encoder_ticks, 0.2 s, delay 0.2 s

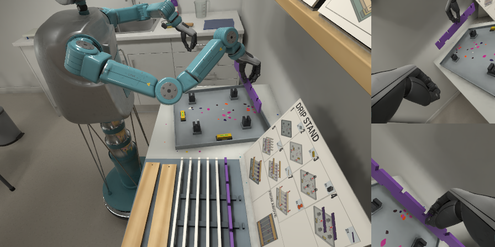R joints 65 20 -31 76 27 -87 28, 651 -224 198, 0 3 -100, 100 -9 0, 3, tips 15 38 125, 20 55 124, 4 55 127. L joints 82 50 -72 120 58 -77 51, 483 159 211, 0 0 -100, -95 32 0, 0, tips 14 -42 123, 21 -50 125, 4 -49 124. Torso joints 355. Base. Camera 282 -989 675, 9 76 -65, 98 -19 -8
2783,2279,1692,2912,2351,1054,2366,3,15,38,125,20,55,124,4,55,127,2986,2612,1226,3418,2711,1170,2632,0,14,-42,123,21,-50,125,4,-49,124,355,0,0,2048

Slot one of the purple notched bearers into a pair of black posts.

2698,2255,1665,2904,2304,1135,2398,0,15,55,120,20,46,121,5,50,125,2986,2612,1226,3419,2711,1170,2633,0,16,-53,119,20,-42,122,4,-46,123,355,0,0,2048
